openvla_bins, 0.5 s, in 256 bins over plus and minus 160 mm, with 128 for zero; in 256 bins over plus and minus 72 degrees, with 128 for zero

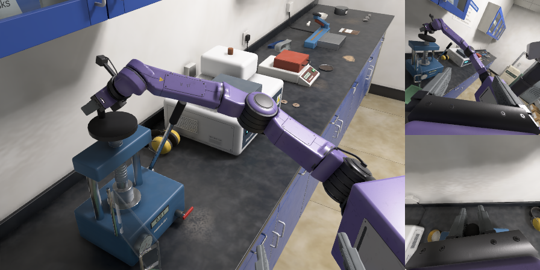R -327 -82 1063, -75 32 58, 37 -52 77, 26. L 130 153 470, 6 -45 89, 97 -20 -16, 94. Camera 1003, 1 -82 -57

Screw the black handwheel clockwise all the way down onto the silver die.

127 130 127 129 128 128 172 128 128 128 128 128 128 255
